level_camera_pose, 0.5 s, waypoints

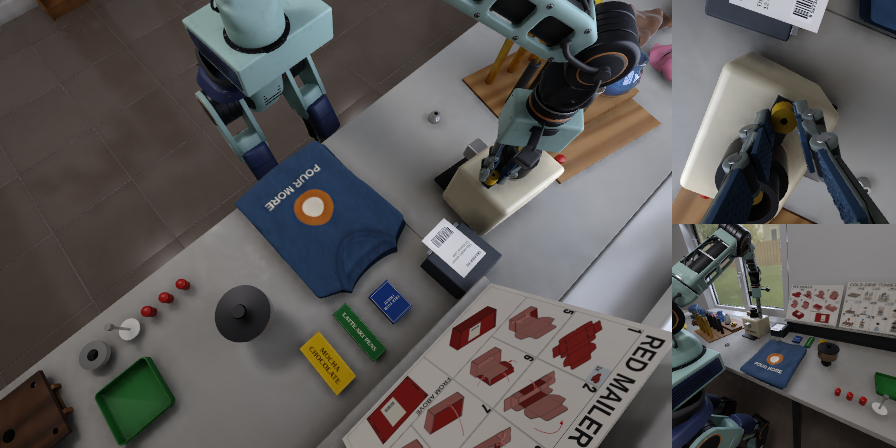R 287 565 319, 0 100 0, -97 0 22, 22. Base. Camera 759, -4 93 36, 100 4 0
R572641330500600500403500522022 B500500500

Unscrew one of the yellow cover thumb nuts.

R571641329499600498420499440032
